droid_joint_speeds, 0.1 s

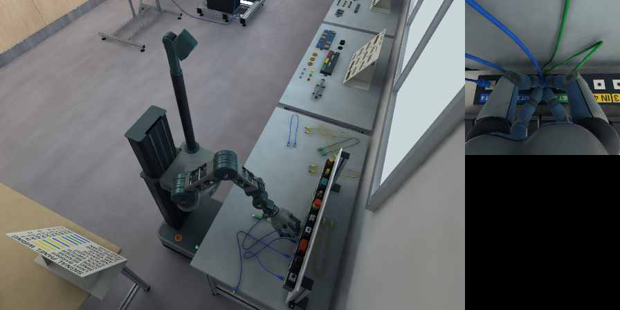R joints 70 -96 38 116 23 -20 -17, 638 -38 72, 77 -3 -64, 48 69 54, 10, tips 0 -19 157, 19 0 157, 0 10 153, -9 0 153. Torso joints 581. Base. Camera 589 -611 1385, -27 53 -81, 90 44 -1

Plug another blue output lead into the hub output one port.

[-0.05, 0.12, 0.00, -0.10, -0.07, 0.06, -0.11, 1.00, 0.000, 0.030, -0.030, -0.030, 0.000, -0.040, 0.000, -0.040, -0.040, 0.030, 0.000, -0.040, 0.000, 0.000, 0.000, 0.00]
